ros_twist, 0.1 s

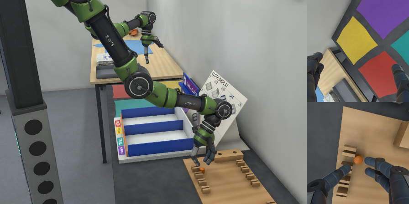R 465 -391 63, 0 0 -100, 100 -5 0, 26, tips 0 -22 146, 12 21 147, -12 21 146. L 714 437 294, 48 16 -87, -82 -27 -50, 126, tips 0 75 145, 12 -74 147, -12 -74 147. Base. Camera -207 -1196 795, 44 80 -41, 87 -49 -2

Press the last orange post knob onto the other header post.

right_twist: {linear: {x: -0.001, y: -0.002, z: -0.005}, angular: {x: -0.01, y: 0.01, z: -0.06}}
right_gripper: {position: 0.026}
right_thumb: {thumb_x: 0.000, thumb_y: 0.000, thumb_z: 0.000}
right_index: {index_x: 0.000, index_y: 0.000, index_z: 0.000}
right_middle: {middle_x: 0.000, middle_y: 0.000, middle_z: 0.000}
left_twist: {linear: {x: 0.000, y: 0.000, z: 0.000}, angular: {x: 0.00, y: 0.00, z: 0.00}}
left_gripper: {position: 0.126}
left_thumb: {thumb_x: 0.000, thumb_y: 0.000, thumb_z: 0.000}
left_index: {index_x: 0.000, index_y: 0.000, index_z: 0.000}
left_middle: {middle_x: 0.000, middle_y: 0.000, middle_z: 0.000}
cmd_vel: {linear: {x: 0.000, y: 0.000}, angular: {z: 0.00}}
